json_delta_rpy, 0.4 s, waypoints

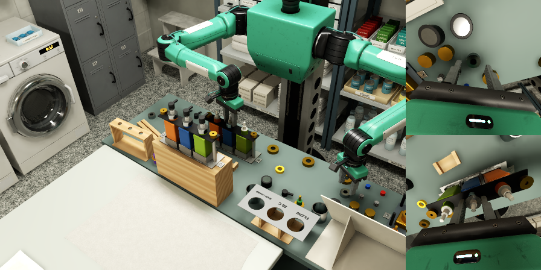R 532 33 145, 0 1 -100, -18 -98 -1, 35. L 498 521 48, 1 0 -100, -50 -87 0, 52. Base. Camera 1535 810 1162, -56 -52 -65, -64 77 -7

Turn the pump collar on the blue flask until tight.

{"right": {"position": {"x": -0.1, "y": -0.8, "z": -0.4}, "rotation": {"roll": -0.1, "pitch": 0.0, "yaw": -24.4}, "grip": 0.26}, "left": {"position": {"x": 0.1, "y": -0.2, "z": 0.0}}}
